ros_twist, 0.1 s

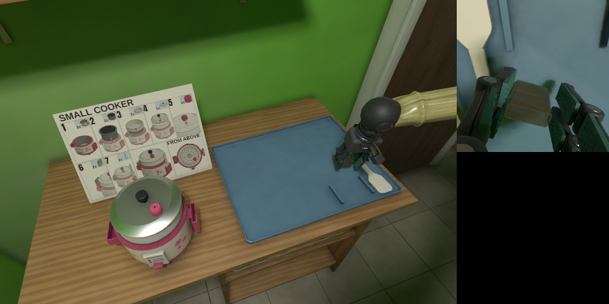R 547 -405 889, 17 -11 -98, 55 83 0, 48. Base. Camera 267 184 1531, 61 -32 -73, -52 -85 -6

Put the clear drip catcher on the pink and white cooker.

twist: {linear: {x: 0.013, y: 0.051, z: 0.085}, angular: {x: -0.12, y: -0.03, z: -0.04}}
gripper: {position: 0.039}
cmd_vel: {linear: {x: 0.000, y: 0.000}, angular: {z: 0.00}}
